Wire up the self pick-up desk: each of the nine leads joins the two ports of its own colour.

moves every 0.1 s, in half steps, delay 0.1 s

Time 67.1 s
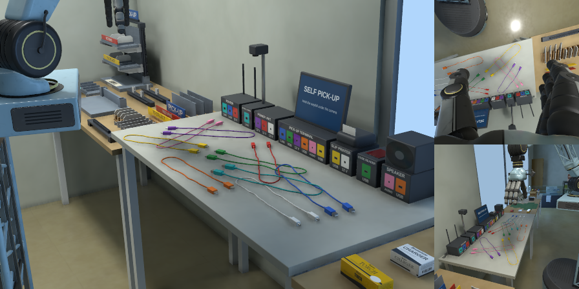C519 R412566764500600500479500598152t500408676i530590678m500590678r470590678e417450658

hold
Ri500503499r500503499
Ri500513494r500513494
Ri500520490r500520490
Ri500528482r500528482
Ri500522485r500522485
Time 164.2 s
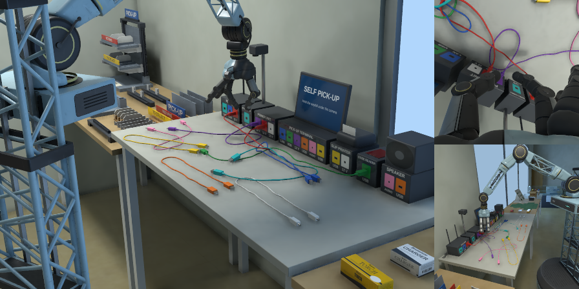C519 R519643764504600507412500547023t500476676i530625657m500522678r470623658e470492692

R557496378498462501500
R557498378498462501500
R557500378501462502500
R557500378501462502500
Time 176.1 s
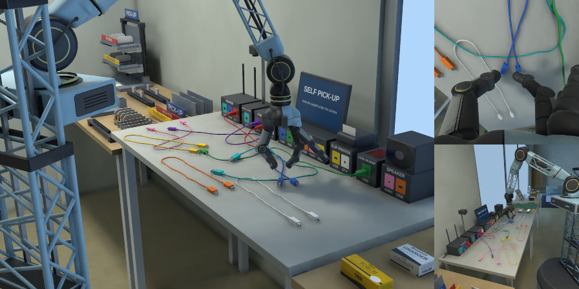C519 R541658660501600494600499508024t500476676i530625657m500523678r470624657e482489670

hold
hold
R499508503498506501500t500503500m500496500
R498518501498514501500t500505500m500495500
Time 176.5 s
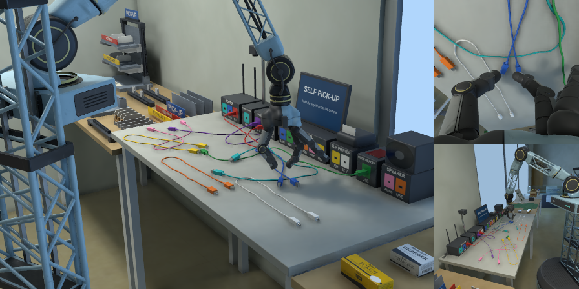C519 R541659660501600494600499507023t500476676i530625657m500522678r470624657e482490670

R498524501498520501500m500495500
R499524498500520500500t500505500m500495500
R499522498500516500500t500505500m500495500
R500522500t500505500m500495500
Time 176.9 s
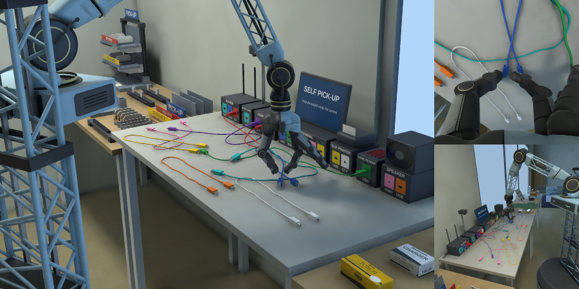C519 R541663660500600494600500495012t500481676i530625657m500517678r470624657e483493673

R500522500500504500500t500505500m500495500
R498520501t500505500m500495500
Rt500505500m500495500
Rt500505500m500495500
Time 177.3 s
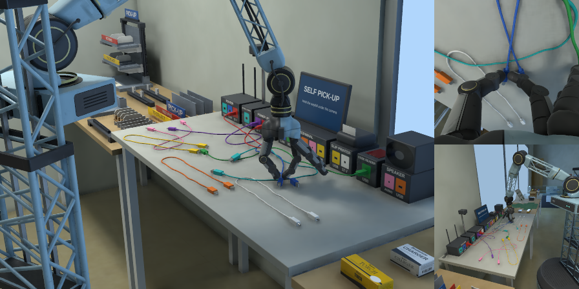C519 R540667660500600494600500492001t500486676i530625657m500511678r470624657e485497673

R500502500t500504498i500499501m500494497r500499501
Rt500507497i500494505m500489495r500495504
R500502500t500507497i500493506m500488495r500493506
R500500500t500508497i500493506m500488495r500493506
Ri500492506m500487495r500492506
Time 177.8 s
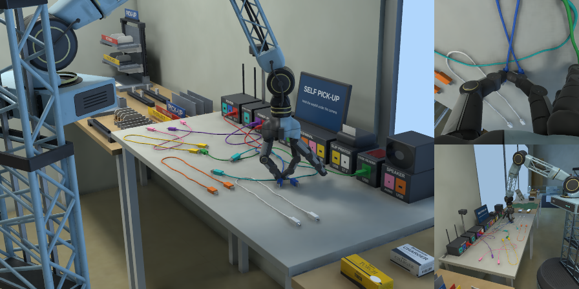C519 R541667660500600494600500492000t500489675i530619661m500508677r470619661e485497673

Rt500508497i500492506m500486494r500492506
Rt500509496i500492506m500485493r500493505
R500500500t500510496i500492505m500484493r500492505
Ri500493504m500483492r500493504
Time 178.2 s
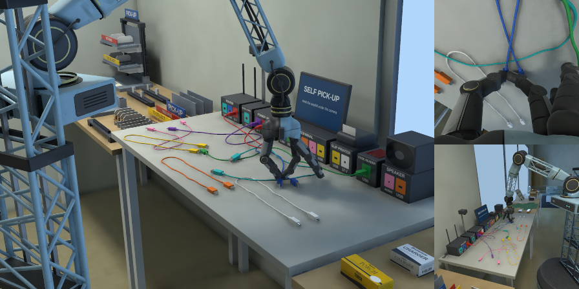C519 R541667660500600494600500492000t500489675i530611668m500507678r470611668e485497673

Ri500495503r500493504
Ri500494503m500484492r500493504
Rt500508495i500494503m500485492r500494503
R500502500t500501497i500502498m500494495r500503498
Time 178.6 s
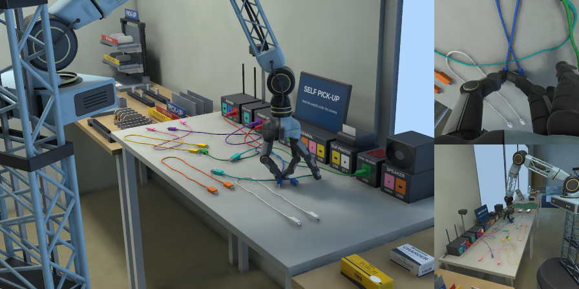C519 R541667660500600494600500492000t500490675i530603673m500507678r470602673e485497673

Rt500490500i500516490m500509500r500516490
R497502499t500484501i500523484m500518502
Rt500485501r500516489
Rt500488501i500510492r500510491
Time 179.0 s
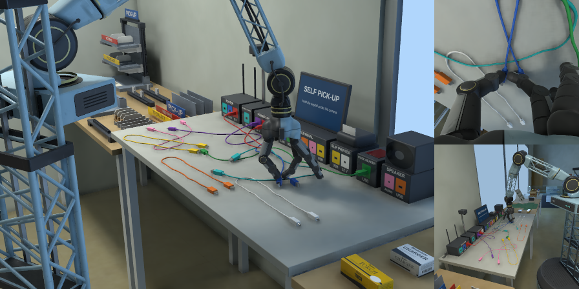C519 R541667660500600494600500492007t500483675i530615665m500514677r470614666e485497673

Rt500495500m500504500r500508493
hold
Rt500501500
R500502500
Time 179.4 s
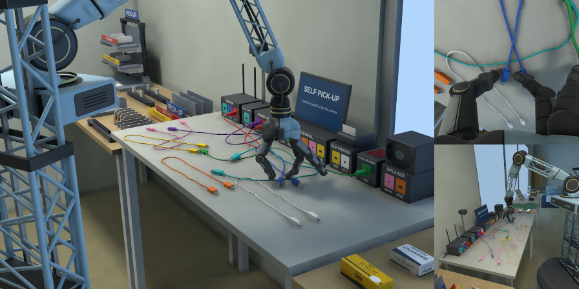C519 R540667660500600494600500492028t500473675i530625657m500524678r470625657e486497673

hold
R500506500m500499500
R500506500t500501500
R500508500
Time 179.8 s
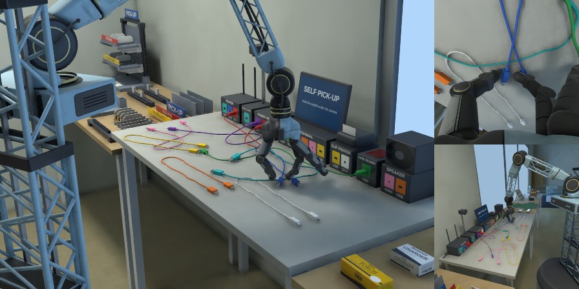C519 R540668660500600494600500492026t500474675i530625657m500523678r470625656e486498673

R500508500
R500510500
R500508500
R500508500
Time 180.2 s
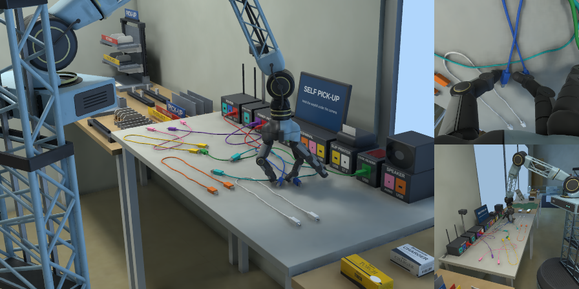C519 R540670660500600494600500492024t500474675i530625657m500522678r470625656e487499673

Rm500502501
R500504500
Rt500500501
hold
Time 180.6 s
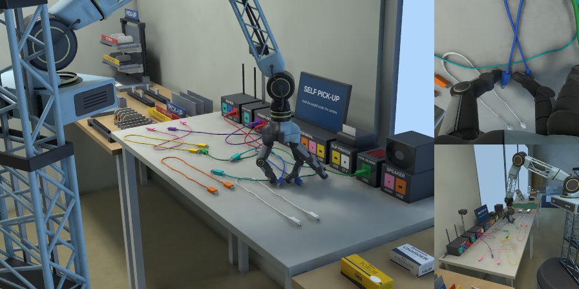C519 R540670660500600494600500492024t500475676i530625657m500522678r470625656e487499673

hold
R501504502t500500501
Rm500502501
R501504504
Rm500502500
R501504504
Rm500502500
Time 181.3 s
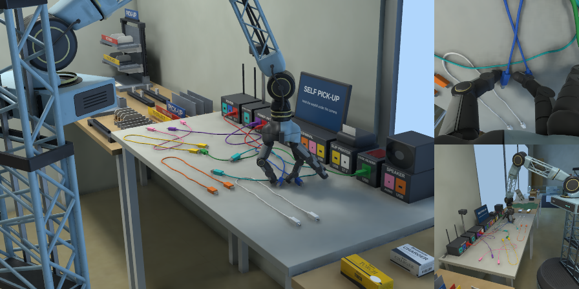C519 R541670660499600494600500493025t500475676i530625657m500523678r470625656e487499673

hold
hold
Rt500504500m500497500
Rt500505500m500495500
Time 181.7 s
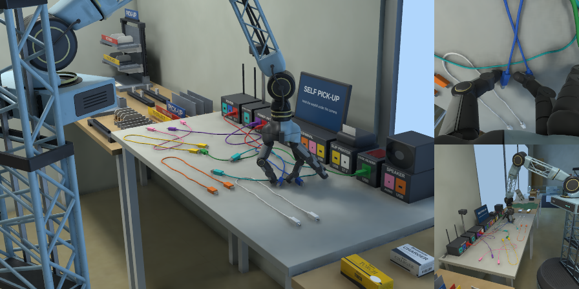C519 R541670661499600494600500493026t500475676i530625657m500524678r470625656e487499673

Rt500506500
Rt500506500m500495500
Rt500506500m500495500
Rt500506500m500495500
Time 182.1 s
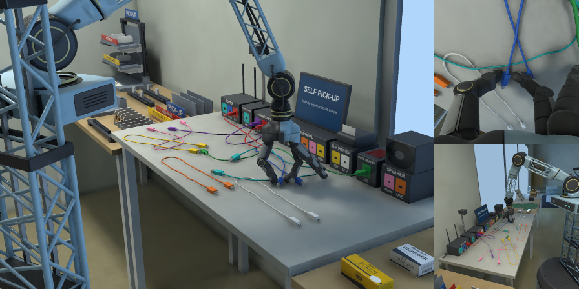C519 R540670661499600494600501493016t500479676i530625657m500519678r470625656e487499674

Rt500506500m500495500
Rt500504498m500494498r500499501
Rt500511495i500496503m500484493r500495505
Rt500518492i500493506m500474487r500493506
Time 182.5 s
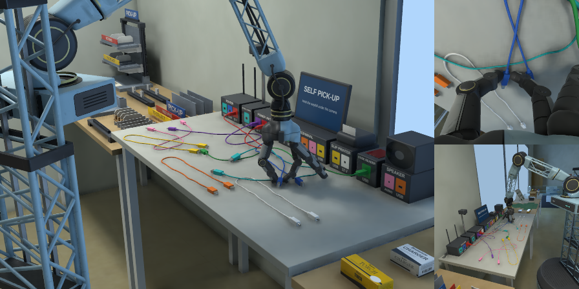C519 R540670661499600494600501493011t500481677i530625657m500516678r470625657e487499673

R503502501t500520491i500493506m500473486r500492506
R503494501i500492506m500474487r500490508
R503484501i500492506r500493505
R500472500i500492506r500496503
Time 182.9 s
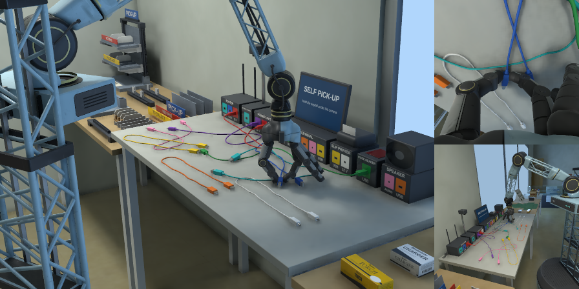C519 R541670661499600494600500493008t500482676i530616664m500514677r470612668e486498674

R499464498i500492505
R499456498i500492505r500497502
R500452500i500493504r500498501
R501454502i500492504
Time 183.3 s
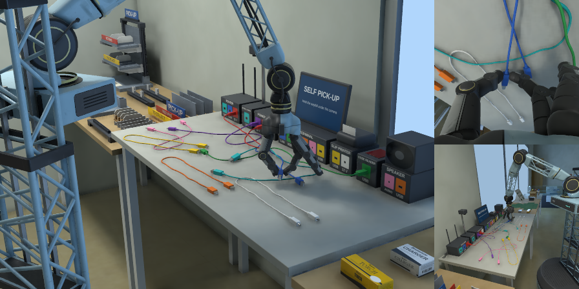C519 R541662661500600494600500492008t500482676i530606671m500514677r470608670e482492673

R501468502
R500486500i500494503r500497502
Ri500494503r500496502
hold
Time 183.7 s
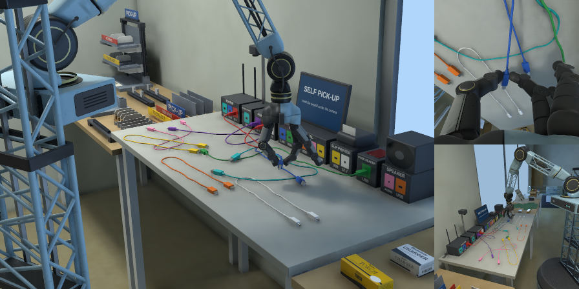C519 R541656661500600494600500492008t500482676i530599674m500514677r470606671e480489673

hold
Rr500496502
hold
hold
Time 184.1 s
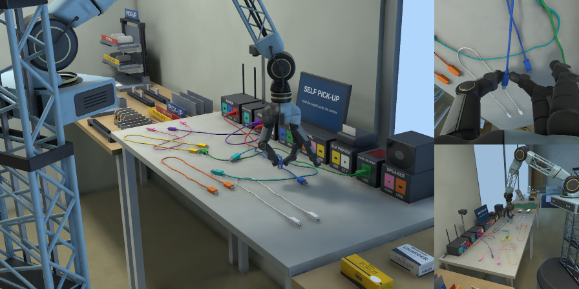C519 R541657661500600494600500492008t500482676i530595676m500514677r470600674e480489673

Rm500475488r500497501
hold
Rr500497501
Rr500496501
hold
R500512500
R500530500
R499548498
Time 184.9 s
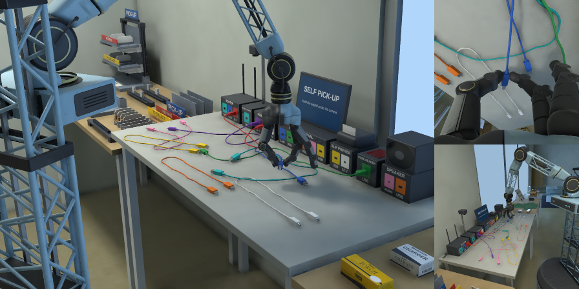C519 R541659661500600494600500492008t500482676i530595676m500514677r470594676e482491673

R500556500
R500550500
R498538501
R500522500
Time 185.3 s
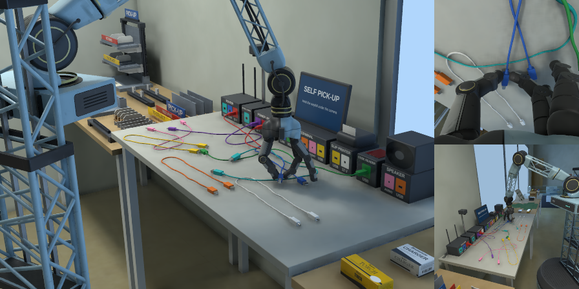C519 R541669661499600493600500493008t500482676i530595676m500514677r470594676e486498674

hold
hold
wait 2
Rt500510496m500487495
Rt500500499m500499500
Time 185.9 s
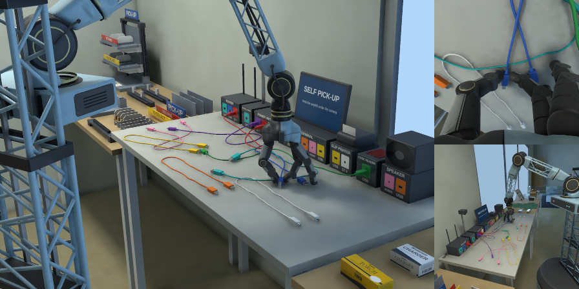C519 R541670661500600494600500492008t500483675i530595676m500514677r470594676e487499673

Rt500499500m500501500
Rt500499500
Rt500499500m500500499
Ri500502499m500500499r500502499
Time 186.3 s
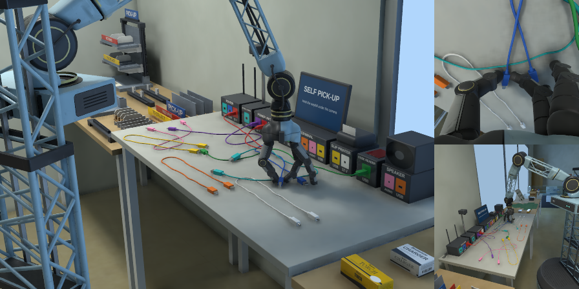C519 R541670661500600494600500492012t500481676i530595676m500516678r470594676e487499673

Rt500495500i500505497m500504500r500506498
Rt500493500i500517491m500506500r500518491
Rt500493500i500517490m500506501r500520489
Rt500494500i500516490m500503500r500518488
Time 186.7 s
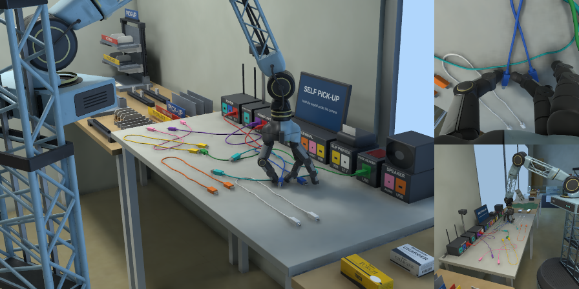C519 R541670661500600494600500492021t500477676i530605671m500520677r470605671e487499673

Ri500513490r500514490
Ri500511491r500510492
R499496498t500501500i500508493
R499488498t500502500i500505496r500503497
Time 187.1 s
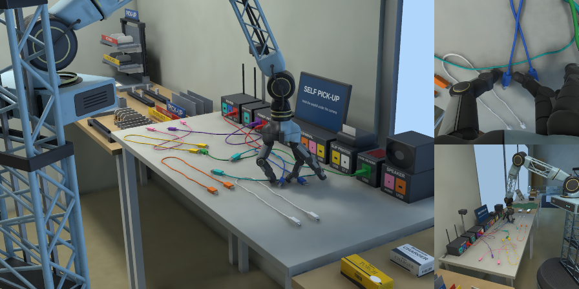C519 R541670661500600494600500492026t500472676i530620661m500522677r470621660e487499673

R500474500t500503500
R500460500m500500501
R500452500r500501499
R500450500
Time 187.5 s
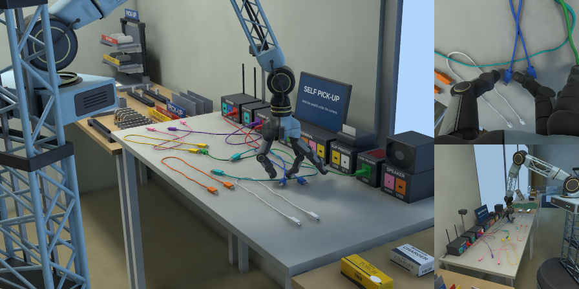C519 R541664661500600494600500492024t500475675i530625657m500522678r470624657e484493673

R500464500
R500482500
R500496500501500502500
hold
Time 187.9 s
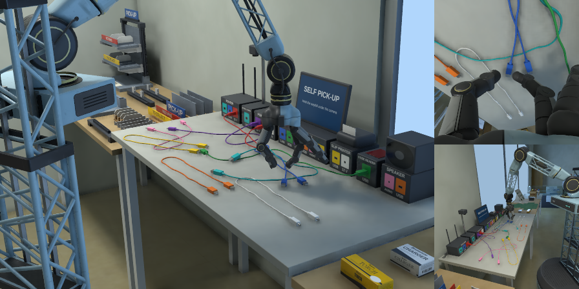C519 R541658661500600494600500492024t500475675i530625657m500522678r470624657e481490673

hold
R506518500500496500500
R513536500
R513550500500496500500
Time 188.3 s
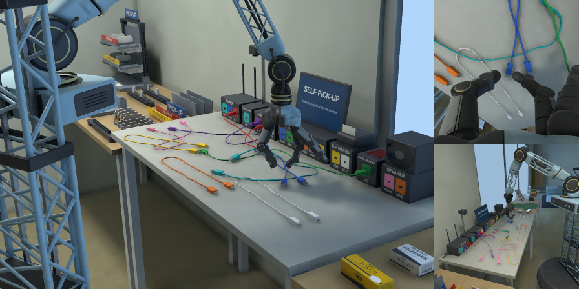C519 R541660661499600494600500494024t500475675i530625657m500522678r470624657e484493672

R508548499500496500500
R504542499
R502532499
R500518500
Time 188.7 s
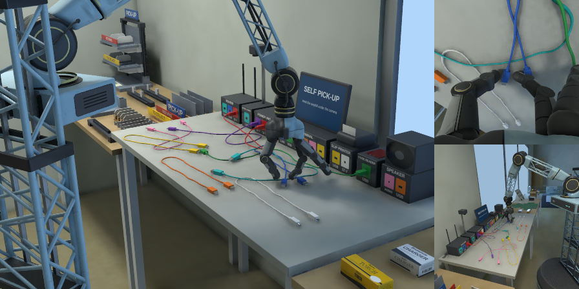C519 R543669661499600494600501496024t500475675i530625657m500522678r470624657e488500672

hold
R498504501m500501500
hold
Rt500500501
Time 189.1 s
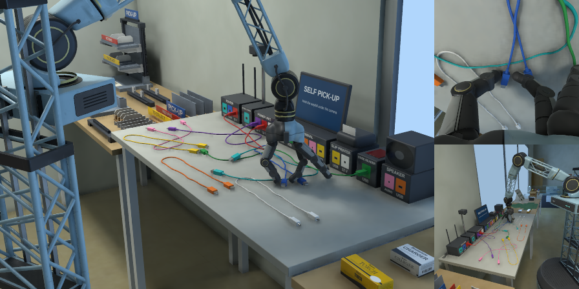C519 R543670661499600494600500496023t500476675i530625657m500522678r470624657e488500672

Rt500502500m500497500
Rt500504500m500496500
hold
Rt500504500m500496500
Rt500504500m500496500
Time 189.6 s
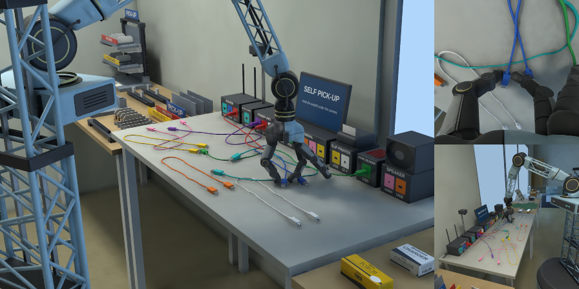C519 R543670661499600494600501496017t500478675i530625657m500519678r470624657e488500672

Rt500504500m500496500
Rt500504500m500496500
Rt500502499m500496499
Rt500510496i500496503m500485494r500495504
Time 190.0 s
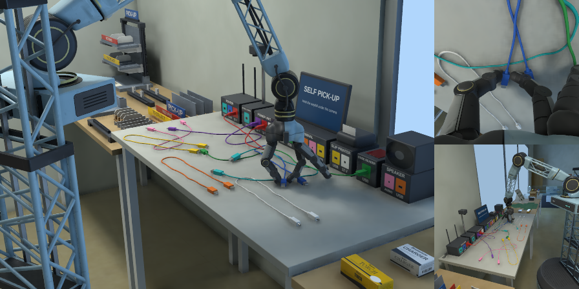C519 R543670661499600494600501496014t500479676i530625657m500516678r470624657e488500672

Rt500517493i500493506m500475488r500493506
R500500500t500519492i500493506m500472486r500492506
R500494500i500492506r500492506
R500484500i500492506r500492506
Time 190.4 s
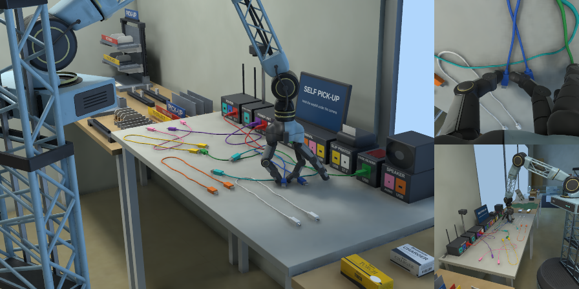C519 R543670661499600494600501496010t500481675i530617663m500514677r470616663e488500672

R500472500i500492506r500492505
R500462500i500492505r500492505
R500456500i500492505r500492505
R500452500i500492505r500492505
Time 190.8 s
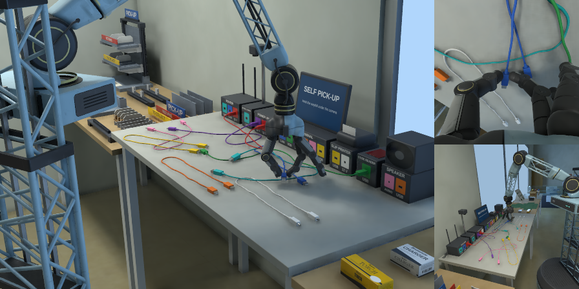C519 R543665661499600494600500496010t500481675i530609669m500514677r470608669e486496672

R500454500i500492505r500492504
R500468500i500493504r500492504
R500486500i500496502r500493504
hold
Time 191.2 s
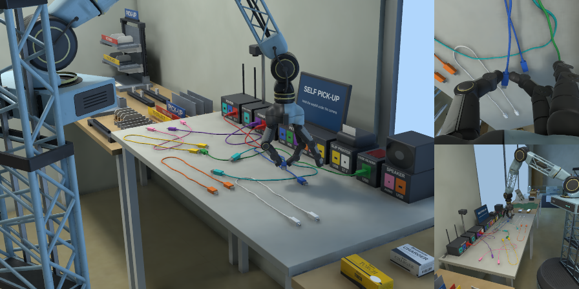C519 R543657661499600494600500496010t500481675i530599675m500514677r470598675e482490672

R500500500i500498500
hold
R499494503500498500500i500497501r500499500
R496470517500486500500
R491442538499472498500
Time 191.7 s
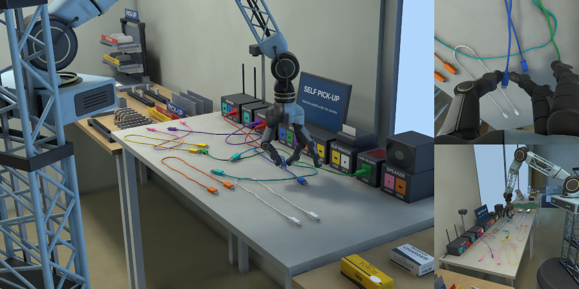C519 R543656661499600494600500497010t500481675i530597675m500514677r470595676e480488672

R482422566499450498500e444442515
R477420586500430500500e441440514
R474430597500416500500
R473444600500410500500
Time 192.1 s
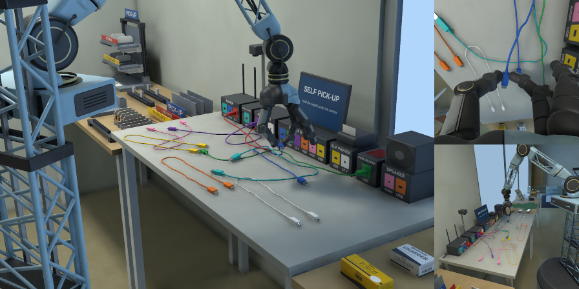C519 R539641675503600494593499536010t500481675i530596676m500514677r470594676e469476674

R473464604500408500500
R475478603500408500500
R474494602502410499500
R473506600503410501500
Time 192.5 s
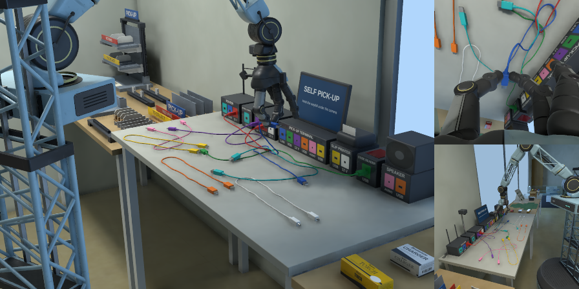C519 R534634696506600497553499585010t500481675i530596676m500514677r470594676e465472674

R473522600503410501500
R474536602503408501500
R476554601502410499500
R479568598502414499500
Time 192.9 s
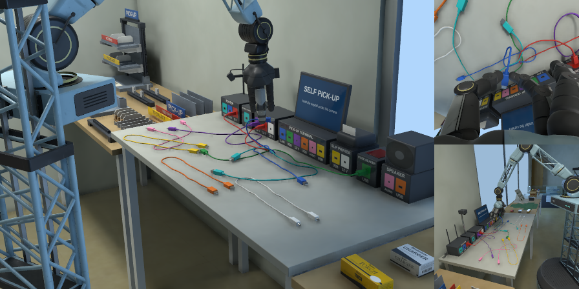C519 R529639716506600502491499600010t500481675i530596676m500514677r470594676e470479676

R495580589503424501500
R511584575504438500500
R531576555504462499500
R542560538
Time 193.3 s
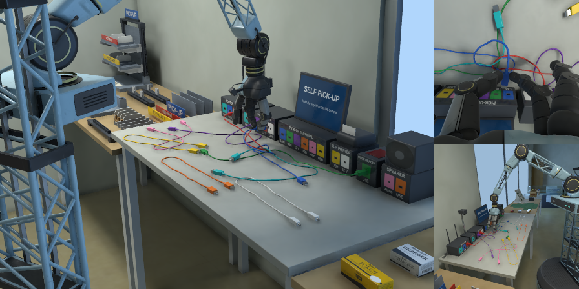C519 R529655734504600505444498583010t500481675i530596676m500514677r470594676e481495680

R543536524502498499500
R536516516
R522502509
hold
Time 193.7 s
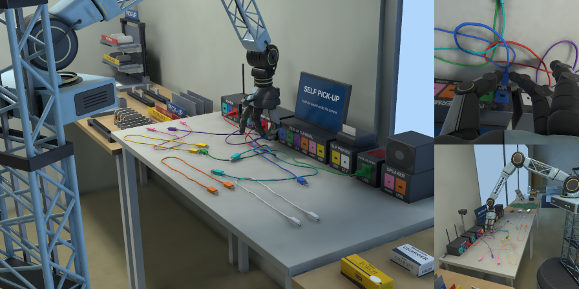C519 R537662739504600506441498581010t500481675i530596676m500514677r470594676e485503682

hold
hold
hold
R507500506
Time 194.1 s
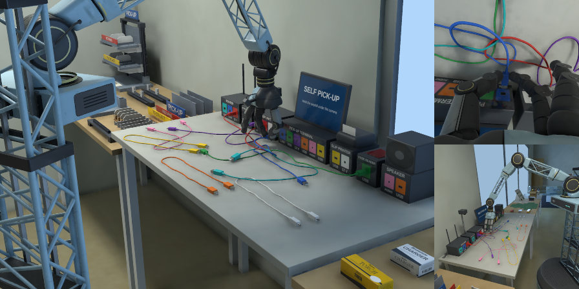C519 R537662739504600506441497581010t500481675i530596676m500514677r470594676e485503682

R514500510
R519500512
R519500510
R512500508
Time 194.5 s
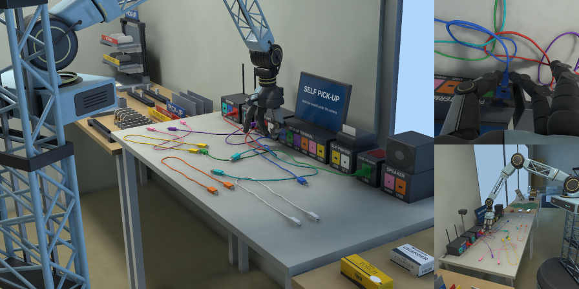C519 R540662741504600506442498581010t500481675i530596676m500514677r470594676e486505682

hold
R501500502
hold
hold
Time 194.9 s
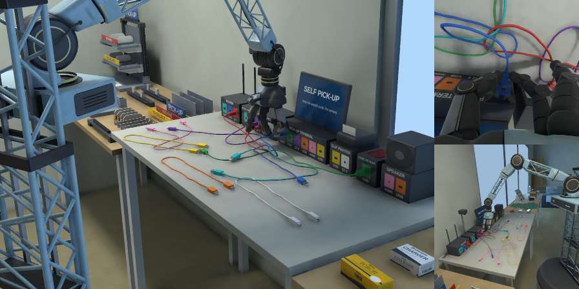C519 R541662741504600506442497581010t500481675i530596676m500514677r470594676e486506682

hold
R500500500
R503500501
R505502502
R508500504
R510500505
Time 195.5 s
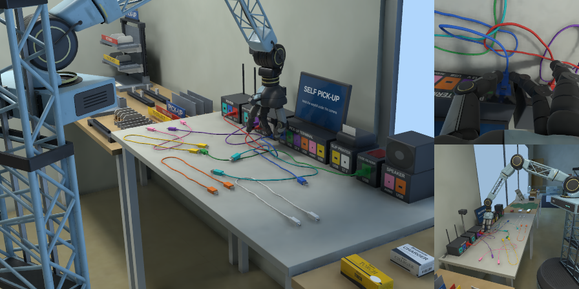C519 R542662742504600506442497581010t500481675i530596676m500514677r470594676e486507682

hold
hold
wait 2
R505500502t500526488m500462478r500501500
R506500504t500529485m500457473
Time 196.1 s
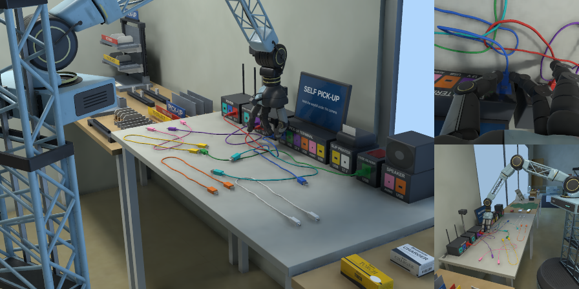C519 R543662742504600506441497581010t500481675i530596676m500514677r470594676e487507682

R508500505t500530485i500499500m500456472
R511500507r500499500
R514500508
R515498507
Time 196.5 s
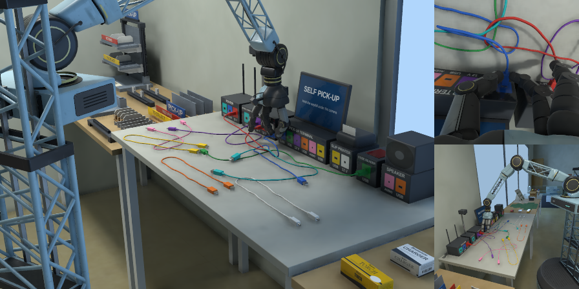C519 R544662743503600506442497581009t500482675i530595676m500514677r470595676e487508683

R517498511
R519500512
hold
hold
